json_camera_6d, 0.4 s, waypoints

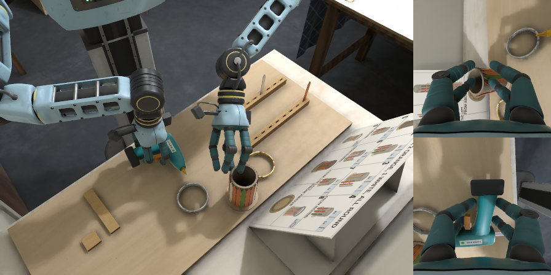R -142 35 835, -11 57 81, -48 -75 46, 30, tips 19 -17 131, 19 29 131, -19 26 131, -19 -38 131. L 48 61 736, -4 100 2, -41 -3 91, 24, tips 18 20 132, 19 -20 131, -19 -20 132, -19 20 132. Base. Camera 777, -3 -57 -82
{"right": {"position": [-0.142, 0.035, 0.835], "rotation": [-0.871, 0.336, -0.359, -0.478, -0.748, 0.460], "gripper": 0.030, "thumb": [0.019, -0.017, 0.131], "index": [0.019, 0.029, 0.131], "middle": [-0.019, 0.026, 0.131], "ring": [-0.019, -0.038, 0.131]}, "left": {"position": [0.048, 0.061, 0.736], "rotation": [-0.911, -0.028, -0.411, -0.410, -0.032, 0.911], "gripper": 0.024, "thumb": [0.018, 0.020, 0.132], "index": [0.019, -0.020, 0.131], "middle": [-0.019, -0.020, 0.132], "ring": [-0.019, 0.020, 0.132]}, "base": [0.000, 0.000, 0.000]}

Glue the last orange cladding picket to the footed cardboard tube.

{"right": {"position": [-0.142, 0.035, 0.834], "rotation": [-0.871, 0.336, -0.358, -0.478, -0.748, 0.461], "gripper": 0.014, "thumb": [0.018, -0.012, 0.129], "index": [0.020, 0.022, 0.130], "middle": [-0.015, 0.019, 0.129], "ring": [-0.019, -0.031, 0.131]}, "left": {"position": [0.054, 0.029, 0.733], "rotation": [-0.887, -0.020, -0.462, -0.458, -0.105, 0.883], "gripper": 0.010, "thumb": [0.018, 0.015, 0.130], "index": [0.019, -0.014, 0.130], "middle": [-0.019, -0.013, 0.130], "ring": [-0.019, 0.013, 0.130]}, "base": [0.000, 0.000, 0.000]}
